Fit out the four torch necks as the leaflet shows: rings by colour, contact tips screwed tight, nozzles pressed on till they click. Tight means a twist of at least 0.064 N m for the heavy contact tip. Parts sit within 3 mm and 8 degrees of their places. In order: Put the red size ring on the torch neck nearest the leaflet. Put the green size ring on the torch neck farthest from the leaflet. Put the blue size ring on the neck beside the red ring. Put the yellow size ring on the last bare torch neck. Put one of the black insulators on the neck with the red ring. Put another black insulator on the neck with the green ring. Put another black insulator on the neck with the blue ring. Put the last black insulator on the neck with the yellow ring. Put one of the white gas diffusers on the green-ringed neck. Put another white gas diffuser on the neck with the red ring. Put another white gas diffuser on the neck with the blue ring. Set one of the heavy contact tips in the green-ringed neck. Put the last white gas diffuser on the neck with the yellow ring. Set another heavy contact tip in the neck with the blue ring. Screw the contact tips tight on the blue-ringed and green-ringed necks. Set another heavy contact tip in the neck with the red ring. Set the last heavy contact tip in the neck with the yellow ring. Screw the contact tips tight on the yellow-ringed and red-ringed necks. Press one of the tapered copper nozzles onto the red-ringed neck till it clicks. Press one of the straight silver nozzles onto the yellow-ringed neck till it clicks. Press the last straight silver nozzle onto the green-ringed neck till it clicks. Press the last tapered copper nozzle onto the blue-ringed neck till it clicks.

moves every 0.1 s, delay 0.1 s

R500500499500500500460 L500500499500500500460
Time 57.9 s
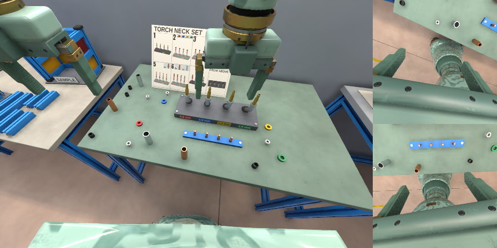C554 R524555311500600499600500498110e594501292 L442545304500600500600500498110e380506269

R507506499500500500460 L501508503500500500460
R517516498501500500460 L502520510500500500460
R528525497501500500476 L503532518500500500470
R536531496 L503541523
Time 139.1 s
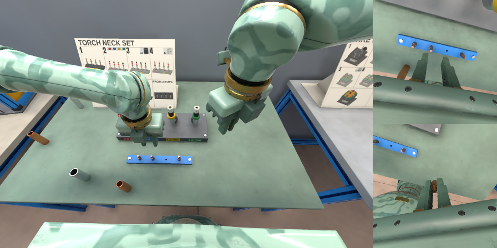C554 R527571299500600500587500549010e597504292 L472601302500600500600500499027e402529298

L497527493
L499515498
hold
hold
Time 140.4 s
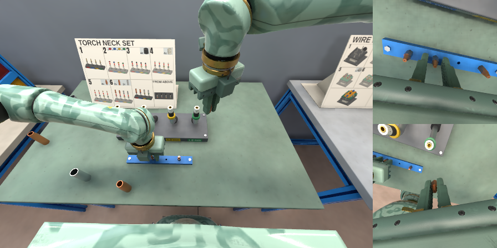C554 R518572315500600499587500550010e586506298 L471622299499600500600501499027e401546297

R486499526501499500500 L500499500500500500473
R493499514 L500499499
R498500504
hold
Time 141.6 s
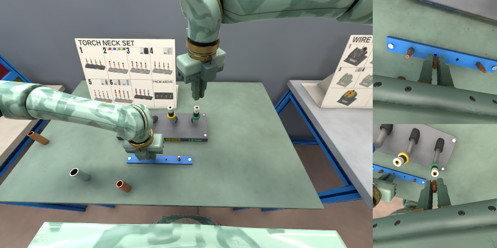C554 R511572329500600500586500551010e577507301 L470617299500600500600500499010e400543297

L500450507500494500500
L499447513500489500500
L497448519499484501500
L496451527499478501500
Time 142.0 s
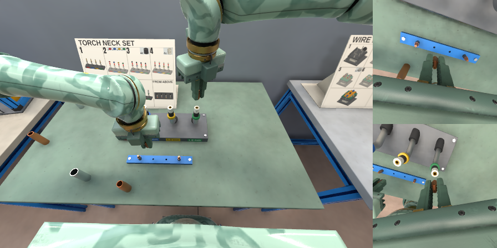C554 R511572329500600500586500551010e577507301 L470600302500600501600499506010e399528296

L496455533500473500500
L495461539500468500500
L494468542500466500500
R500499500 L494476538501470500500
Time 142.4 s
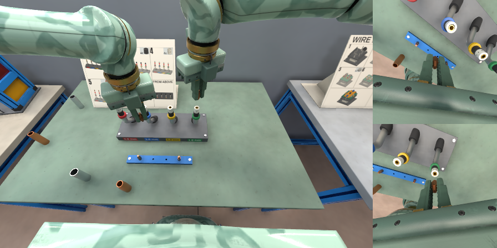C554 R511572329500600500586500551010e577507301 L468578316500600499589500546010e400514293

L495484529501476501500
L497492516501486501500
hold
hold
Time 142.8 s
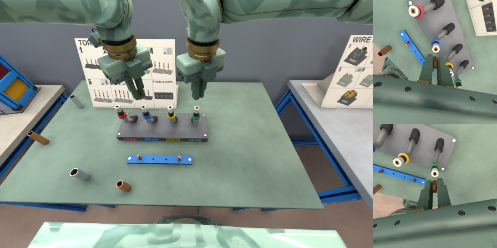C554 R511572329500600500586500551010e577507301 L466570329500600499568501574010e403508293

hold
hold
hold
R500508499 L500508500
R500517499 L500516500
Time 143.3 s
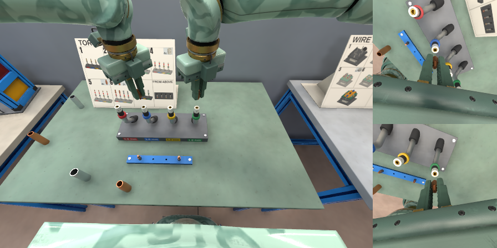C554 R511572329500600500586500551010e577507301 L466570329500600500567500574010e403508293

R500519500 L500519500
R501516500 L500516500
R500511499 L500511499
R500507499 L500507499e498510503
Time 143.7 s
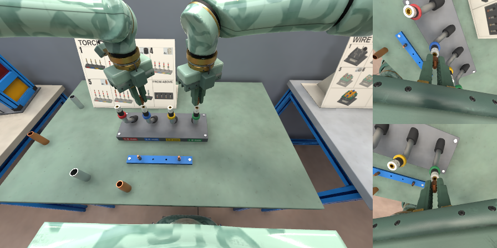C554 R511579329500600500586500551010e577511302 L466578329500600500567500574010e403512295

R500506500 L500506499e498508502
R500506500 L500506499e500505501
Le499501500
hold
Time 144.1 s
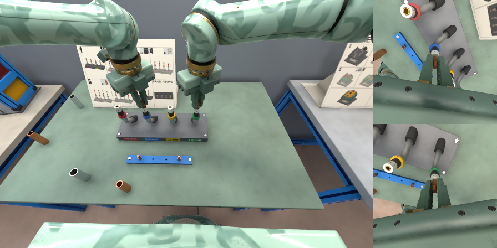C554 R511582329500600500586500551010e577512303 L466580329500600500567500574010e402515295

hold
hold
R500501500500524500500 L500502499500524500500
R500501500500547500500 L501501499500547500500
R500501500500556500500 L501501499500556500500
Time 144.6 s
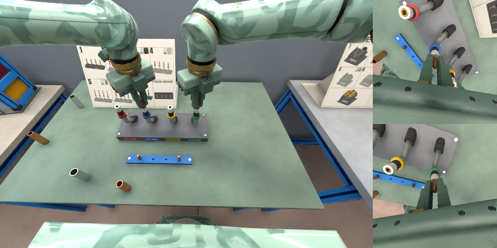C554 R511582329500600500592500539010e577512303 L466580329500600500577500564010e402516296

R500501500500557501500 L501501499499557500500
R500501500501558501500 L501501499499558500500
R500501500500558500500e502509502 L501501499500558500500
R500501500500558500500 L501501499500558500500
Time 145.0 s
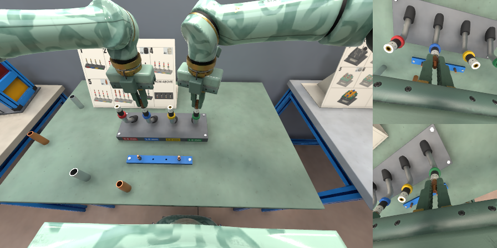C554 R511582329500600500591500458010e577514303 L466580329500600500599500486010e401523297

R500501500500558501500 L501501499499558500500
R500501500500558501500 L501501499499558500500e501521503
R500501500501557500500 L501501498500558500500
R500501500500557500500 L501501498500557500500
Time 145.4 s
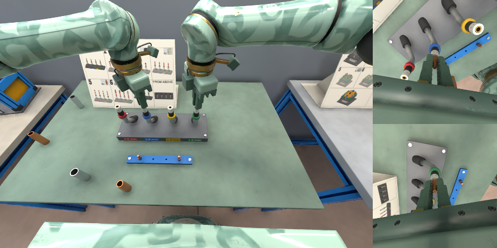C554 R511582329500600500528500404010e578518304 L466580329500600500555500417010e401531298

R500501501500558501500 L501501498500557500500
R500501501501558501500 L501501498499558500500e503521502
R501501501501558500500 L501501498499558500500
R501501501500558500500 L501501498500558500500
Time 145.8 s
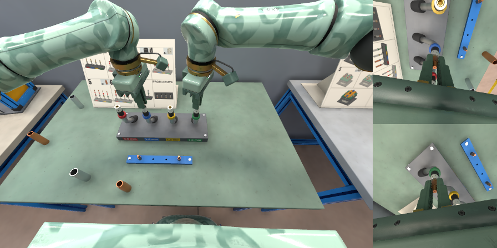C554 R511582329500600500447500416010e578520305 L466580329500600500474500403010e401538298

R501501500501558501500 L501501498500558500500
R501501500501557500500 L501501498499558500500
R501501500500557500500 L501501498499558500500
R501501500500558500500 L500501498499557500500e503508500
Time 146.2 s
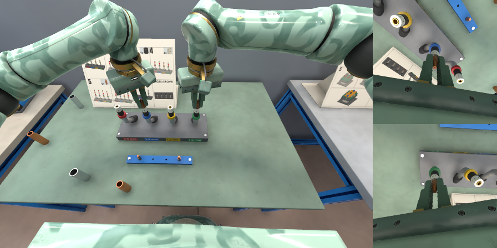C554 R511582329500600500401500484010e579524305 L466580329500600500410500456010e403545299

R501501500500558500500e501515501 L500501498499557500500e501501500
R501501500500558501500 L500501499499558500500e500499500
R501501500500558501500 L500501499499558500500e500500500
R501500500500558501500 L500500499499558500500e501500500
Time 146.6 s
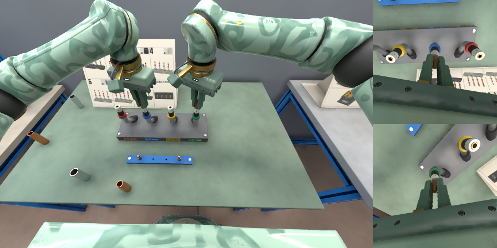C554 R511582329500600500423500564010e579529306 L466580329500600501407500538010e404547299

R501498500500558501500 L501499499499558501500e501498501
R501497500500557501500 L501498499500557501500
R501496500500557501500 L501497499499557500500
R500496500500557501500 L501496499499557500500
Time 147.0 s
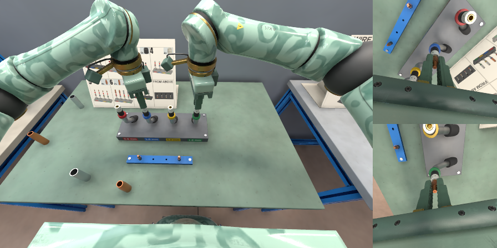C554 R511582328500600500497500600010e579534306 L466580329500600500468500595010e404548299

R500496500500554501500 L501496499500553500500
R501496500500534500500 L501496499500533499500
L501496499500512499500
R501496500501502500500
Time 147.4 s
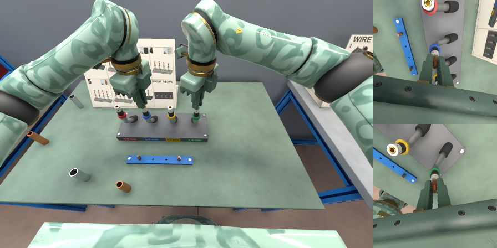C554 R511582328500600499560500580010e578539306 L466580329500600500534500594010e406553299

L501496499500500500500
hold
R501496500500496500510 L501497498500496500510
R500498500501476500509 L501498498500476500509
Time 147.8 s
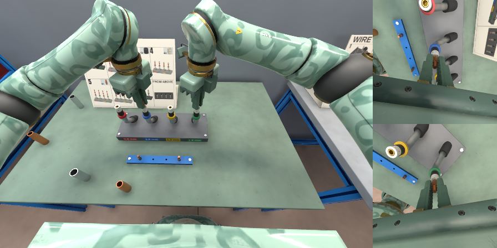C554 R511582328500600500564500577010e578539306 L466580329500600500538500592010e406554299

R500500500501453500500 L501499498500454500500
R500502499500443500500 L500502499500443500500
R500500500500442500500 L499501500501441500500
R500499500500441500500 L500500500501442500500
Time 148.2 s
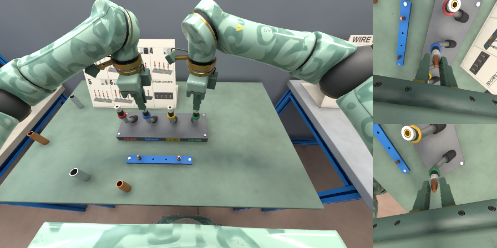C554 R511582329500600500513500599019e579535306 L466580329500600500483500598019e404548299

R500499499500441500500 L500499499500442500500
R500499499500442500500 L500499499500442499500e496484499
R500499499501442500500 L500499500501442500500
R500499500501441500500 L499499500501442500500
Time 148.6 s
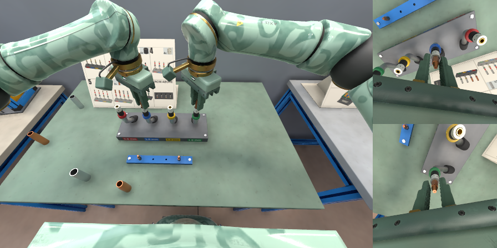C554 R511582329500600499432500574019e579529306 L466580329500600500413500550019e402540298

R500499500500441500500 L500499499500441500500
R500499499500442499500 L500499499500441500500
R500499499500442500500 L500499500500442500500
R500499499500441500500 L500499500501442500500
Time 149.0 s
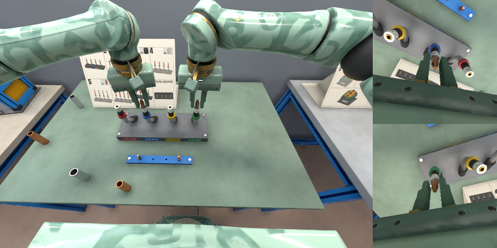C554 R511582329500600500400500495019e579524305 L466580329500600500406500466019e401532298

R500500499500441500500e500495499 L500499499501442500500
R500499499501442500500 L500499499500442500500
R500499500500442500500 L500499499500442500500
R500499500500442500500 L500499500500441500500
